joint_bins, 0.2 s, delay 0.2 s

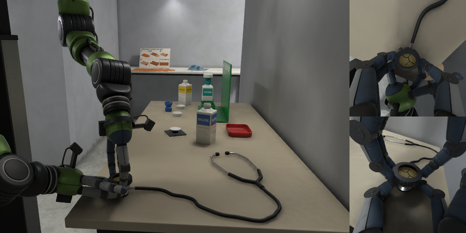R joints 1 -4 46 82 -67 -48, 419 -42 20, 77 59 -25, 64 -71 29, 61, tips 0 -22 147, 12 103 128, -12 10 142. L joints -36 -2 80 10 -39 165, 417 -40 47, 0 -1 -100, 70 -71 0, 46, tips 0 32 145, 12 -31 146, -12 -31 147. Torso joints 811. Base. Camera 764 -541 344, -38 89 -25, 92 39 1

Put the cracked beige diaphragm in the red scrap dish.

128 128 128 128 128 128 93 128 128 128 128 128 128 128 128 128 128 128 129 128 127 128 62 128 128 128 128 128 128 128 128 128 128 128 128 128
